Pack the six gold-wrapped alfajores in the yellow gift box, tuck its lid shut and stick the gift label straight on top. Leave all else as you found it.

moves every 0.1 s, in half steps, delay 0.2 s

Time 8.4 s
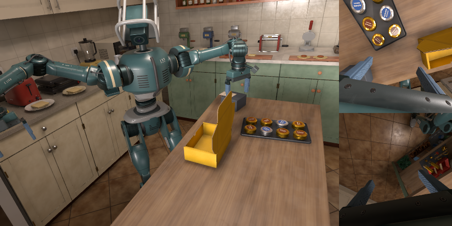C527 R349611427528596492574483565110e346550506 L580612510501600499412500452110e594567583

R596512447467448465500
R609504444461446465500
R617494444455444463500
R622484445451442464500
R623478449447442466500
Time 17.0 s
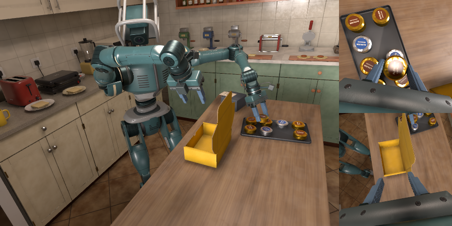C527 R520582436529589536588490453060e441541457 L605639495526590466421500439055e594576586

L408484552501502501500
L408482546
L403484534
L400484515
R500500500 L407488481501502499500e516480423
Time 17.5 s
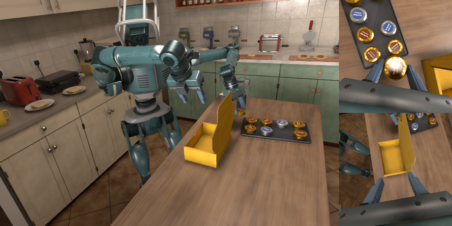C527 R520582437529589536588490453060e441541457 L581634507526591466420500440055e592577596

L418492448e515470382
L433498422501504501500e505468365
L447500409e494480369
L454500405e486486378
L454500405500502500500
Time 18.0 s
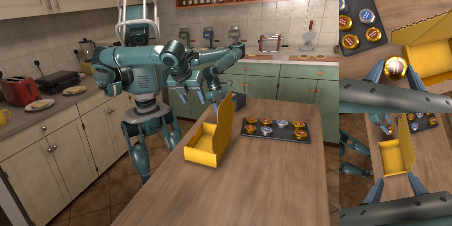C527 R520582436529589536588490453060e441541457 L560632497525591466419500441055e595572575

L454500402
L455500403500504500500
L456500405
L455500403
L455500403497502500500
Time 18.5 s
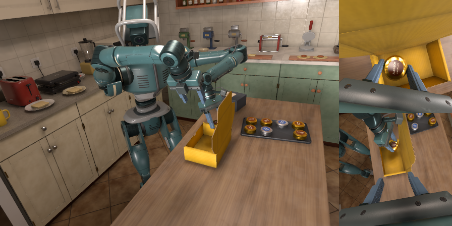C527 R520582437529589536588490453060e441541457 L548632471524591466418500443055e588570545

L458500409497504500500
L474498442
L492500479
L501500499
L501500501
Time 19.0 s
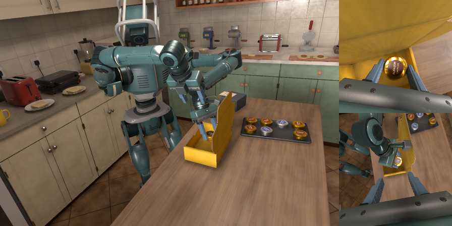C527 R520582436529589536588490453060e441541457 L538632451524591465417500444055e576571525

L501504499
L501532490
L502560483
L502574480
L502572480
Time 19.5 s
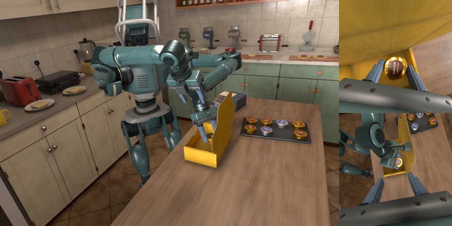C527 R520582437529589536588490453060e441541457 L539637450523591465417500444055e575572524

L499562489
L501550496
L500536500
L500528500500500500506
L500514500
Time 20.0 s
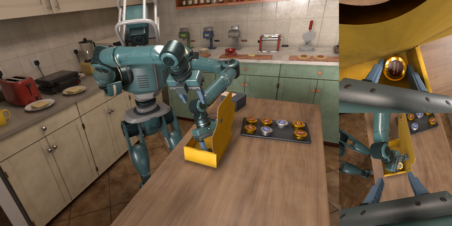C527 R520582437529589536588490453060e441541457 L539653447524591465417500444055e573581521

L500506500
hold
hold
hold
Re499500501 L499466501e503474503
L496432507
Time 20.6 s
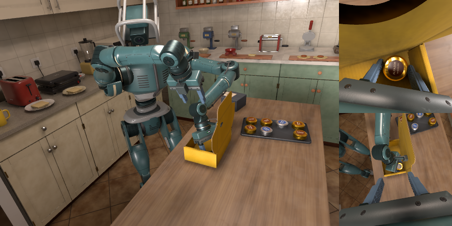C527 R520582437529589536588490453060e441541457 L539655447523591465417500444061e572583521

L494412522500496500500
L495416544500490500500
L512442570501478501500
L532474590501468501503
L545494599501464501500
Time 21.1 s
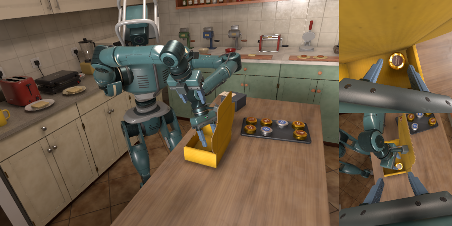C527 R520582437529589536588490453060e441541457 L538638453525591466420500441061e575574523

L548500602501462501504
L547502601501460501500
L545502599501460501500
L547500601501462501500
L547500601501462501500
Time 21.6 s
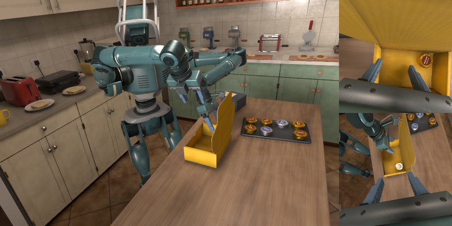C527 R520582437529589536588490453060e441541457 L550636481534591477446498416066e587572542

L547502601503460503500
L549502598504460501504
L564500587503462500500
L578500572501466501500e513506603
L593502546501470501500e506504592
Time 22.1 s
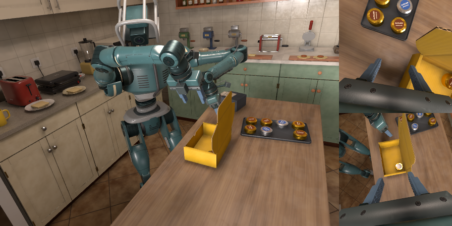C527 R520582437529589536588490453060e441541457 L562636504538592489475499403070e593573560

L602504518501476501500e501504568
L607504494500484500500e498506541
L608502481500488500500e498502520
L608504476500490500500
L605504473500490500500
